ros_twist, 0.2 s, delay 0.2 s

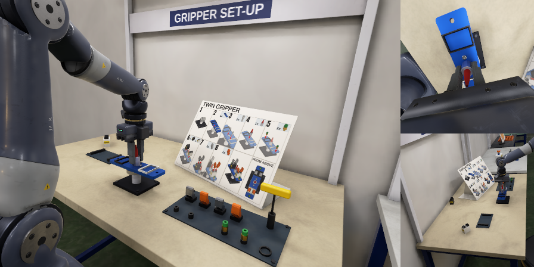R 423 113 95, 0 0 -100, 100 0 0, 23. Base. Camera -42 -423 373, 82 51 -26, 54 -84 5

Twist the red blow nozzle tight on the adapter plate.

twist: {linear: {x: 0.003, y: -0.003, z: 0.000}, angular: {x: 0.01, y: 0.02, z: -1.93}}
gripper: {position: 0.000}
cmd_vel: {linear: {x: 0.000, y: 0.000}, angular: {z: 0.00}}
